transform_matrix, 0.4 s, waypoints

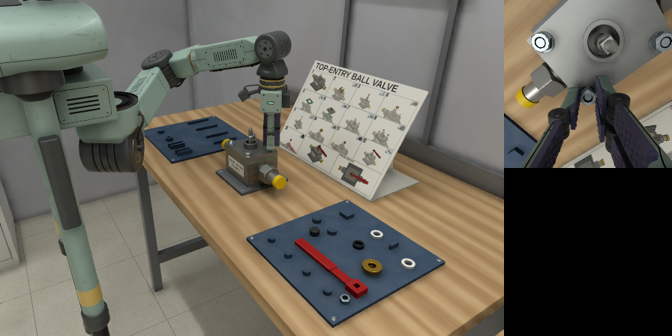R 622 -29 112, 0 0 -100, 62 79 0, 16. Base. Camera 73 -834 534, 46 76 -46, 85 -52 0
matrix: -0.787 0.617 0.001 0.622 0.617 0.787 0.001 -0.029 0.000 0.002 -1.000 0.112; gripper: 0.016
base: 0.000 0.000 0.000

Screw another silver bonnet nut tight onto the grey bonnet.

matrix: -0.791 0.611 0.002 0.621 0.611 0.791 0.001 -0.028 -0.001 0.002 -1.000 0.112; gripper: 0.031
